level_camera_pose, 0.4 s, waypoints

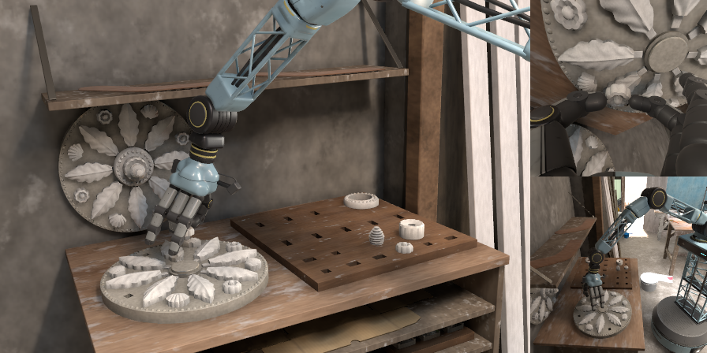R -204 454 1222, -29 96 4, -38 -8 -92, 30, tips 0 -29 158, 30 95 176, 0 25 160, -30 95 176. Base. Camera 541, -1 27 96, 100 5 0
R449614555471596504462492408030t500500500i500500500m500500500r500500500 B500500500

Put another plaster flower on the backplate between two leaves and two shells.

R428619558470596500466490407015t500506497m500490496r500501500
